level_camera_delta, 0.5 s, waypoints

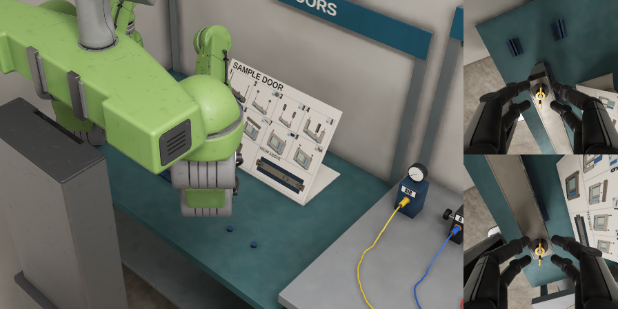R -40 1085 1430, 1 100 0, 88 -1 48, 33, tips 18 -24 147, 18 25 146, -18 25 147, -18 -24 146. L -299 1084 1664, 0 100 0, 89 0 45, 33, tips 18 25 146, 18 -25 146, -18 -25 146, -18 24 147. Base. Camera 2121, 1 64 77, 100 -1 0

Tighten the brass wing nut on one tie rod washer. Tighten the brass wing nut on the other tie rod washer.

R500499499500503500490t500506500i500496500m500495500r500504500 L500499500500502500490t500495500i500505500m500504500r500495500 B500500500
